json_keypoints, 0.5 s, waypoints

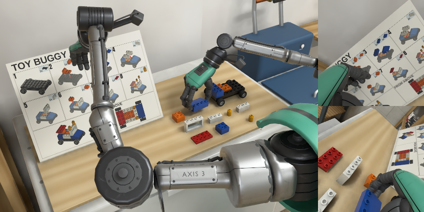R 560 74 54, 1 1 -100, -4 100 1, 57, tips 15 9 125, 23 81 125, 7 82 125, -9 40 61, -20 40 55. L 542 407 284, 0 0 -100, -100 0 0, 96, tips 15 12 123, 21 -106 124, 4 -106 125, -13 -107 122, -28 -104 102. Base. Camera -209 610 759, 71 -36 -61, -47 -88 -3
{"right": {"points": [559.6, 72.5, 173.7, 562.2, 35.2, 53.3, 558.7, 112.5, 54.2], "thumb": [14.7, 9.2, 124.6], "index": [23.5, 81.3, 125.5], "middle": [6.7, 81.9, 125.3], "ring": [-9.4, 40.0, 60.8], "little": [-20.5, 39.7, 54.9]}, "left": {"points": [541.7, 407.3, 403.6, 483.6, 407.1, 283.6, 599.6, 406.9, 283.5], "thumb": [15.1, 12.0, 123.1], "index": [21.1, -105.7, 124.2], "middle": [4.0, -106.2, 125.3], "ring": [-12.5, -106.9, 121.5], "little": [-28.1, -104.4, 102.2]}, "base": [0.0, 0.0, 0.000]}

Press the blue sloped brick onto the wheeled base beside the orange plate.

{"right": {"points": [568.4, 19.0, 229.1, 555.4, -8.4, 108.9, 582.0, 48.2, 109.4], "thumb": [17.4, 47.4, 116.3], "index": [21.7, 61.0, 122.3], "middle": [6.2, 63.5, 121.1], "ring": [-9.9, 40.5, 57.3], "little": [-20.6, 39.8, 52.2]}, "left": {"points": [541.5, 406.5, 403.5, 483.6, 406.4, 283.4, 599.6, 406.5, 283.5]}, "base": [-0.4, 0.1, 0.000]}
